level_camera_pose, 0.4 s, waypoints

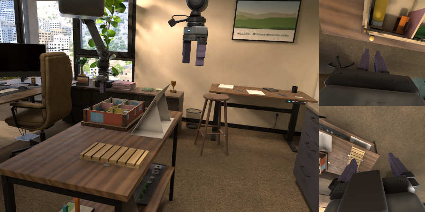R 127 64 934, 0 100 0, 36 0 -93, 94. L -409 385 1853, 0 100 0, -25 0 -97, 19. Base. Camera 544, 1 25 97, 100 -5 0
R532516483500600500536500407094 L398596713500600500475500403019 B500500500

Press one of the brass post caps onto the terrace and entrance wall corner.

R532519484 L398599713
